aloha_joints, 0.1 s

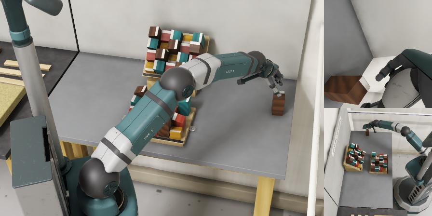R joints -26 54 58 21 -44, 769 336 117, 44 -25 -86, 50 87 0, 32, tips 15 15 124, 15 79 126, 7 44 74. Torso joints 590. Base. Camera 52 -913 1270, 16 73 -66, 97 -25 -4
[-0.458, 0.942, 1.014, 0.374, -0.769, 0.33, 0.015, 0.015, 0.124, 0.015, 0.079, 0.126, 0.007, 0.044, 0.074, 0.590, 0.000, 0.000, 0.000]

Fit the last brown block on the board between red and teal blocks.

[-0.457, 0.949, 1.020, 0.362, -0.768, 0.33, 0.015, 0.015, 0.124, 0.015, 0.080, 0.126, 0.007, 0.044, 0.074, 0.590, 0.000, 0.000, 0.000]
